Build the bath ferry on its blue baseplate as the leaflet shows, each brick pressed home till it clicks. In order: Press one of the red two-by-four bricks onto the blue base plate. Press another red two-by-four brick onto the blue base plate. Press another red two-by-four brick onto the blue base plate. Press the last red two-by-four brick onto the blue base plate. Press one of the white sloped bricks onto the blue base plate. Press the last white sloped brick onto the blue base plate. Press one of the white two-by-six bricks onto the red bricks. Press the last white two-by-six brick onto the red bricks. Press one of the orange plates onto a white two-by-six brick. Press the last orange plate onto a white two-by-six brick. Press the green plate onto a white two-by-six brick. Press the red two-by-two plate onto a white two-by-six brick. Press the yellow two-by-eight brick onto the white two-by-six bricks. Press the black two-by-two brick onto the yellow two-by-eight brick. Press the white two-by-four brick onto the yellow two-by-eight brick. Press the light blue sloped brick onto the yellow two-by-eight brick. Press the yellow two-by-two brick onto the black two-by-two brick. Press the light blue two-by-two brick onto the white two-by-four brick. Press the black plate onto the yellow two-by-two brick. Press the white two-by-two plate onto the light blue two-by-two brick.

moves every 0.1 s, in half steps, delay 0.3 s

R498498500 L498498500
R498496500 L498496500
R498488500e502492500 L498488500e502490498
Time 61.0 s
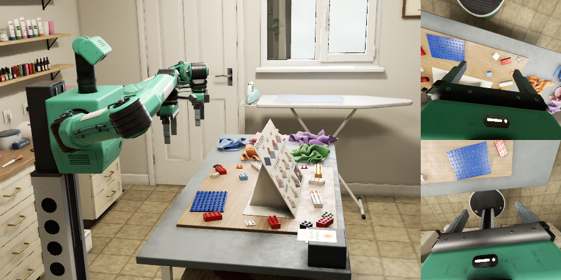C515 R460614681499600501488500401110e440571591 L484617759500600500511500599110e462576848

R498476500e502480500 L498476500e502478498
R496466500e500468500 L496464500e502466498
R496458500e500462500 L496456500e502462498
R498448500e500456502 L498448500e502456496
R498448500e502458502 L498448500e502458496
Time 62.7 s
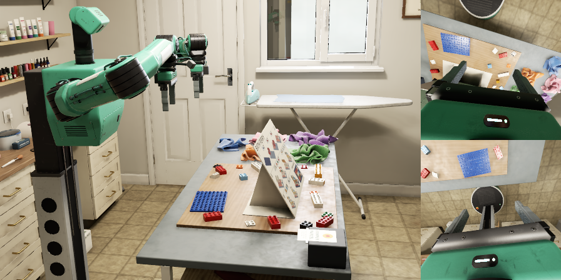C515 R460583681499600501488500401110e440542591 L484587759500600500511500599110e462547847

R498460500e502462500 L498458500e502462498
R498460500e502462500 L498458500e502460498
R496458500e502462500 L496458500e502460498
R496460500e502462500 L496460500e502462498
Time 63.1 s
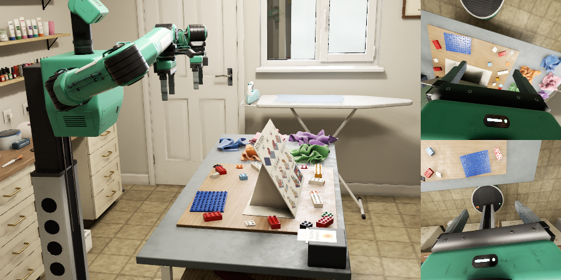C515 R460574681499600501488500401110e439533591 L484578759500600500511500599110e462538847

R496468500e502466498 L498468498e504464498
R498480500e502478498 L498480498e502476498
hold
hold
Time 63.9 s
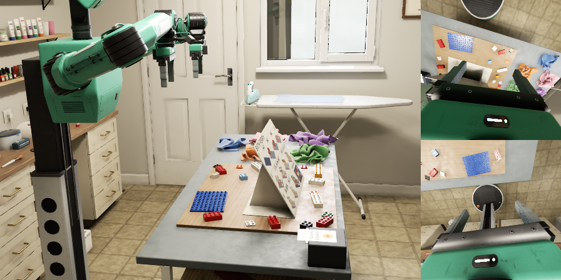C515 R460563681499600501488501401110e440521591 L484567759500600500511500599110e462526848

B500501495
B500502486
L498498500 B501504476
B501505467
B501506459
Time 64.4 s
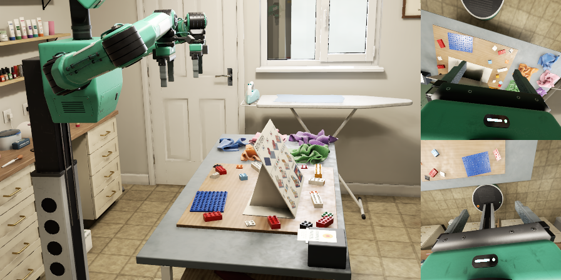C515 R459563680499600501487500401110e439521590 L484567758500600500512500599110e463526847

B501507450
B502509442
B502510436
B503511430
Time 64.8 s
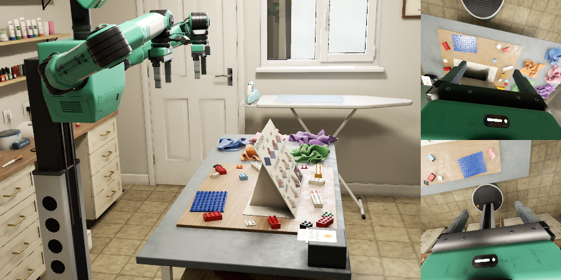C515 R456563674499600501478500402110e427521586 L488567749500600500521500598110e475526839

B503512425
B503512422
B502512419
B503512417
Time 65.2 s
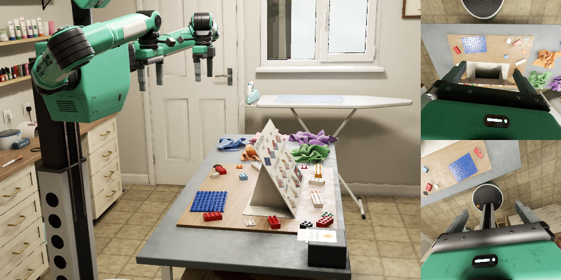C515 R446563661500600501460500408110e401521580 L492567729500600500539500592110e496526821

B503513417
B503512418
B503512419
B503512422
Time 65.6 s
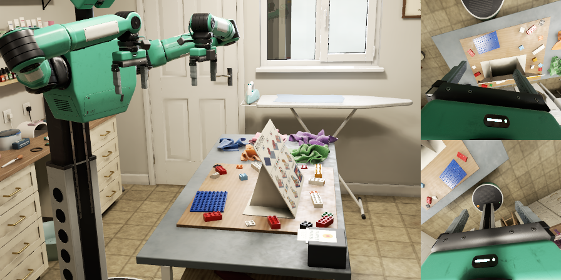C515 R431563649500600501440500420110e368521581 L491567704499600500559500580110e517526791

B502512427
B502510432
B502509438
B502508445
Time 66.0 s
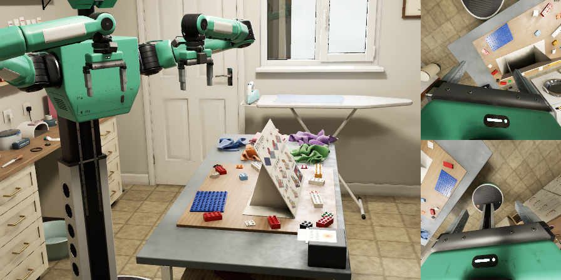C515 R413563639500600501422501437110e336521588 L485567679500600500577500564110e530526758

B501507453
B501506461
B501505470
B501503479
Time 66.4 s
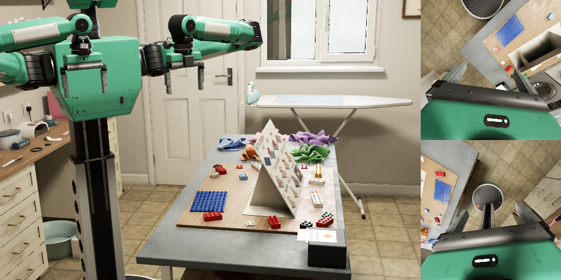C515 R397563636500600501412501452110e312521600 L475567661500600500587500549110e535526730

B500502488
hold
hold
hold
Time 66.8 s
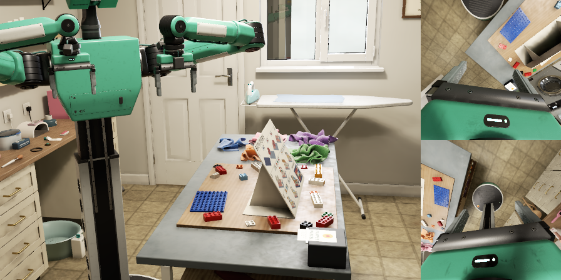C515 R390563635500600501408501461110e302521607 L470567653500600500592500540110e535526716

hold
hold
E502500
E517501
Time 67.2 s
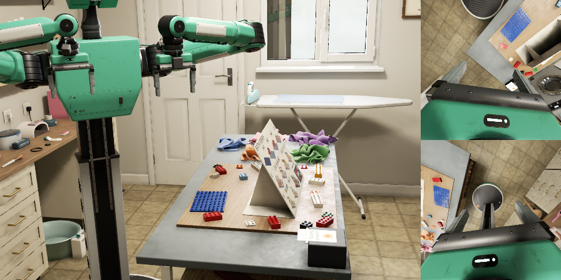C515 R389563635500600501408500462110e301521608 L469567652500600500592500539110e535526715

E545504
E580507
E611509
E631511
E636511
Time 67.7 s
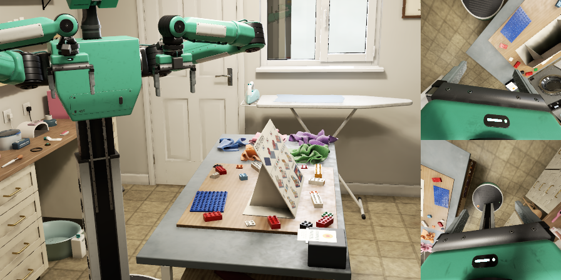C515 R389563635500600501408500462110e301521608 L469567652500600500592500539110e535526715

E625511
E600509
E565506
hold
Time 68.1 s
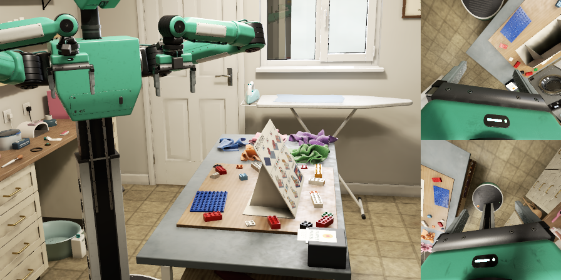C515 R389563635500600501408500462110e301521608 L469567652500600500592500539110e535526715

hold
hold
hold
hold
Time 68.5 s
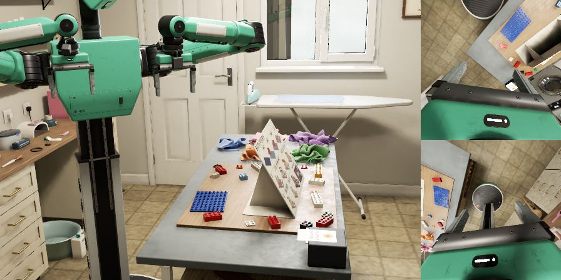C515 R389563635500600501408500462110e301521608 L469567652500600500592500539110e535526715

hold
L505486506500494500500
L517476511498486500500
L546478526498472498500
L578490541498456498500
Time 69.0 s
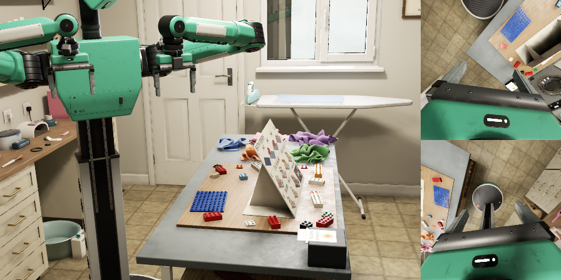C515 R389563635500600501408500462110e301521608 L469567652500600500592500540110e535526715

L601506553496442496500
L611518556496434496500e526530612
L607526555496430496500e517532607
L601526549495428494500e510532595
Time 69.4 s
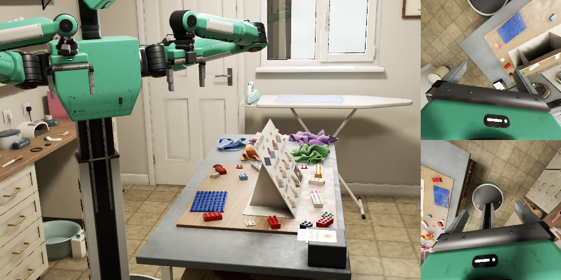C515 R389563635500600501408501462110e301521608 L481563658500600498579501562110e539527725

L594528546497430492500e505532584
L590528544497430494500
L586528545499430494500
L586526545499430494500
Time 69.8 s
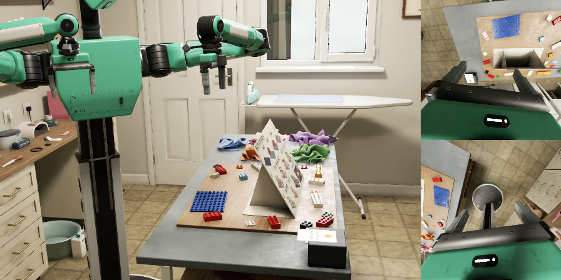C515 R389563635500600501408500462110e301521608 L504569669505600497538501593110e543534749

L584524543499430492500
L582524543501430492500
L580526541503430494500
L580526541501430494500
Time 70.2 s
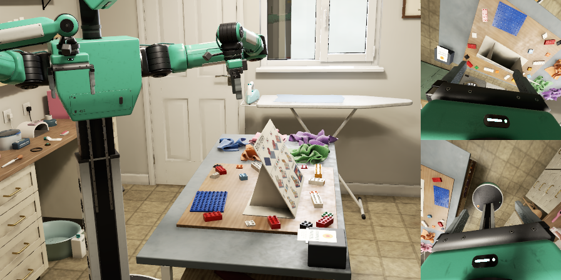C515 R389563635500600501408500462110e301521608 L524576679510600500486502599110e542540764

L582526541503430494500
L582524541503430494500
L582524541503430494500
L582524543504430496500
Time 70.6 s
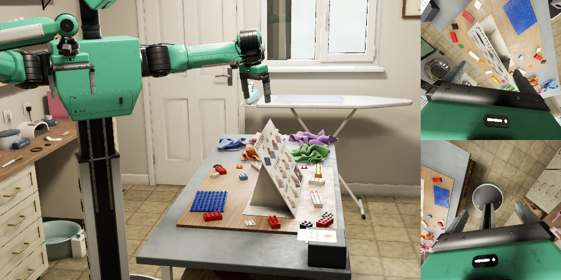C515 R389563635500600501408500462110e301521608 L542582687512599507438502579110e541545773

L582526543506430495500
L584526543506430495500
L586526543506430497500
L590526544506430497500
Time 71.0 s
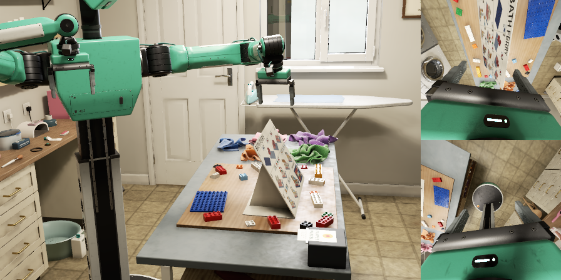C515 R389563635500600501408500462110e301521608 L560588696508598516407502537110e540547777

L592530546506430497500
Re502500500 L594534546506430499500e508492471
L599540550506432499500
L601542549504434500500
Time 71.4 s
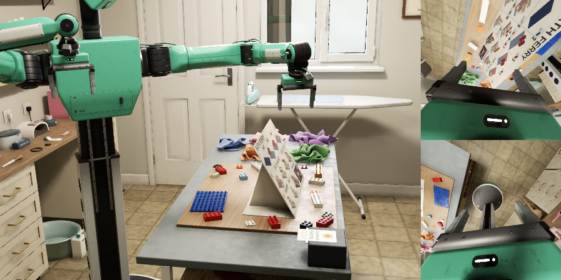C515 R389563635500600501408500462110e301521608 L579594706499597523401502486110e540548777

L588552542504442500500
L569552532502452500500
L540544519502470500500
L517530509500484500500
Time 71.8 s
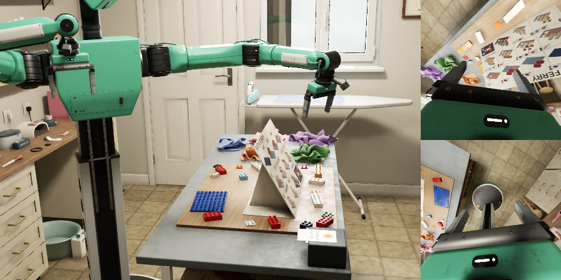C515 R389563635500600501408500462110e301521608 L601604716485596523420502439110e542547770

L502514502500494498500
hold
hold
hold
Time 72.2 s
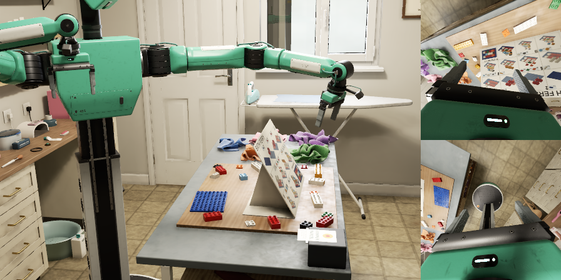C515 R389563635500600501408500462110e300521608 L609613720480596521435503424110e543548761

hold
hold
hold
L494496501
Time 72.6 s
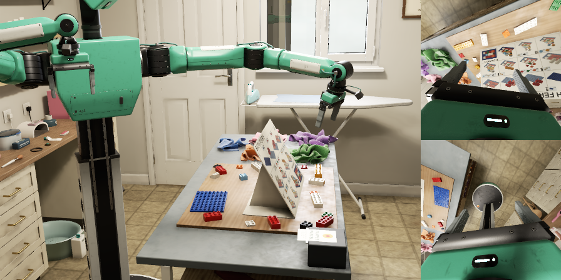C515 R389563635500600501408500462110e300521608 L609613720481596521435503424110e543549761

L492494501
hold
hold
hold
L496484496498500500464
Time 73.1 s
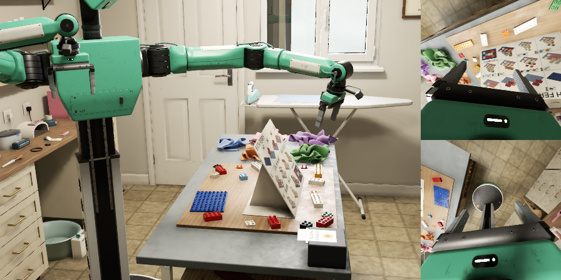C515 R389563635500600501408500462110e301521608 L609613720481596521435503424110e543548761

L493472489498500498500
L489480465495500494500
L484498437493500491500
L480526409489500489500
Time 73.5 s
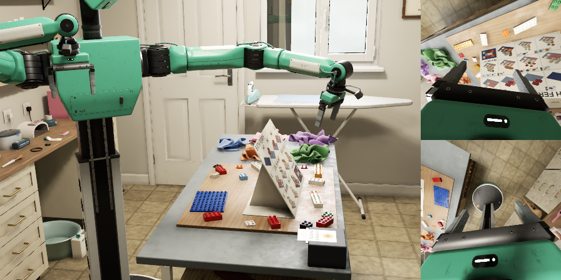C515 R389563635500600501408500462110e301521608 L609612719480596521435503424103e543548761

L477548394485500485500e501506464
L476562388482500481500e505510461
L476566388480500482500e502512460
L474568390480500480500
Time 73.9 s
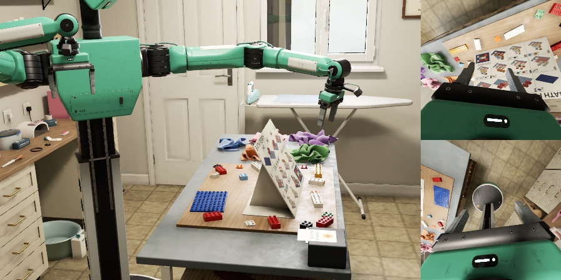C515 R389563635500600501408500462110e300521608 L606612707486598516435503424074e544548759

L476564390480500480500
L476566388480500480500
L476568388478500480500
L476568388480500480500
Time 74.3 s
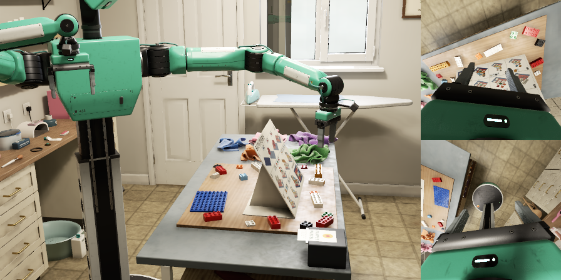C515 R389563635500600501408500462110e301521608 L602626683499600503435502424074e544551751

L476570392482500479500
L479576399482500481500
L482578415484502483500e481542425
L487572445489500487500e482538437
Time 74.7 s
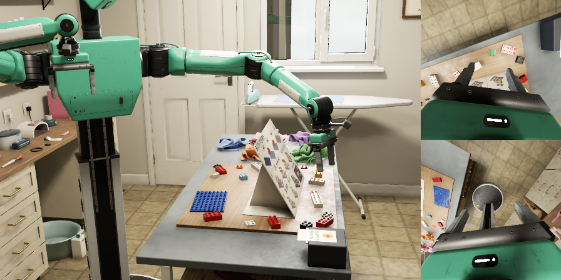C515 R389563635500600501408500462110e301521608 L598641659514599489436501423074e543556739

L492558473491500493500
L497534492496500496500
L498514500
hold
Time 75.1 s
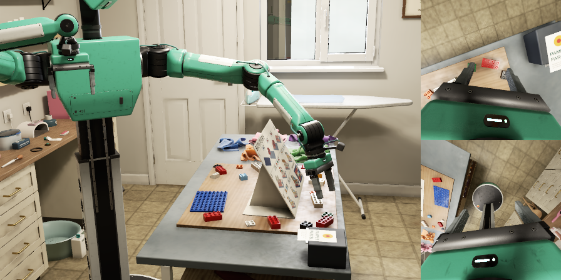C515 R389563635500600501408500462110e301521608 L594657641524595480435500424074e540564725

hold
hold
L498496502500500500497
L498498502
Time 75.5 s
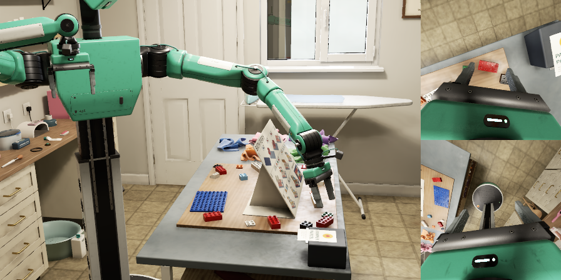C515 R389563635500600501408500461110e301521608 L594663640526594478435500424074e539567723

L496514504505502506500
L495536507509502509500
L497558506515502515500
L496568504516504517500
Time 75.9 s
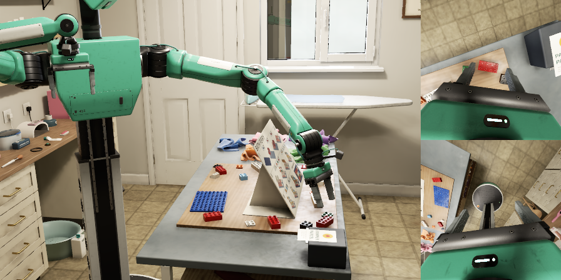C515 R389563635500600501408500462110e301521608 L594663639526594478435500424071e539567723

L492564505511504513500
L492548505
L494526505
L496508504
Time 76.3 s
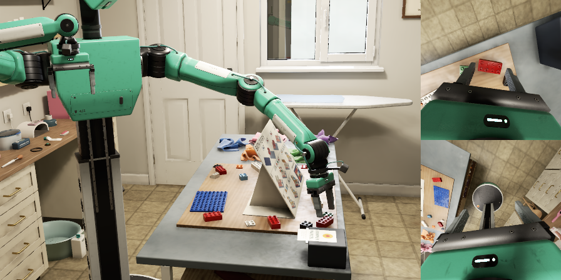C515 R389563635500600501408500462110e301521608 L594674640515598486434500425071e533578712

hold
hold
hold
hold
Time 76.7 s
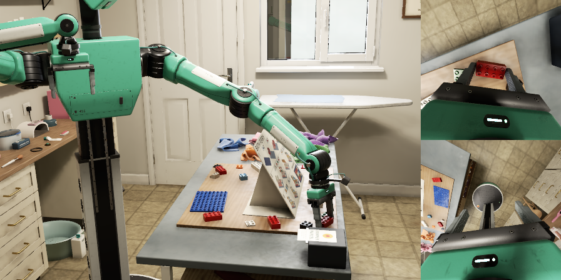C515 R389563635500600501408500462110e301521608 L594682641513598488433500426071e526585705

hold
L494494505
hold
L496494504
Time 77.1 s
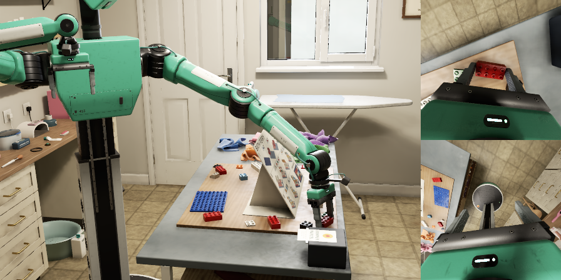C515 R389563635500600501408500462110e301521608 L594682640513598488433500426071e526585704

hold
L494494503
L494494503500500500482
hold
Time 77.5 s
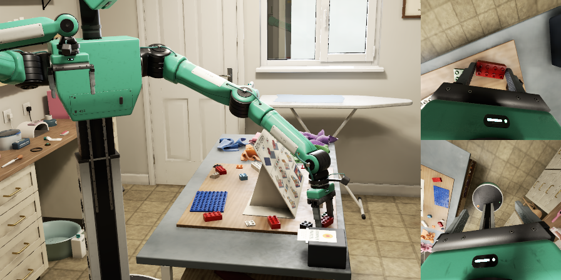C515 R389563635500600501408500462110e301521608 L594681641513598488433500426071e527585705

hold
hold
hold
L496484502
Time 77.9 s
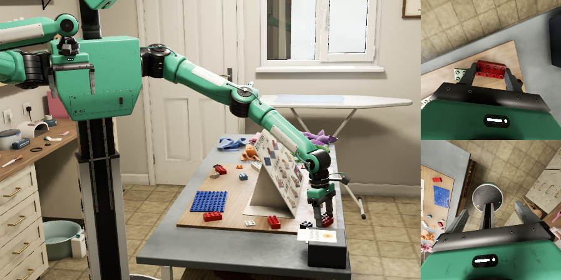C515 R389563635500600501408500462110e301521608 L594681641513598488433500426063e527585705

L494466503
L492434501
L488408501
L471390494
L448386484
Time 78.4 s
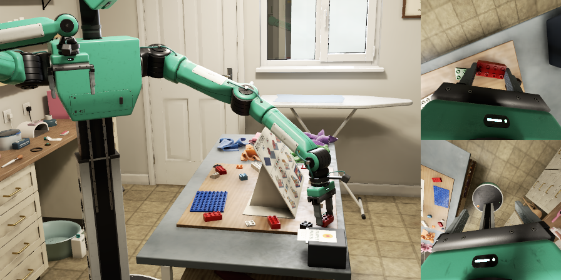C515 R389563635500600501408500462110e301521608 L594678641513598488433500426062e529582708

L424394479
L405410474
L389430476e509450511
L381446476e504462504
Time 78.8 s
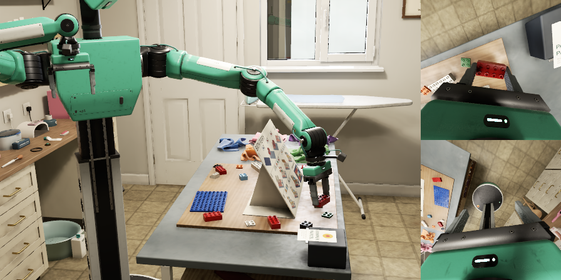C515 R389563635500600501408500462110e301521608 L588658639513598488433500426062e538566719

L374462483
L368478488
L367494496
L368506504
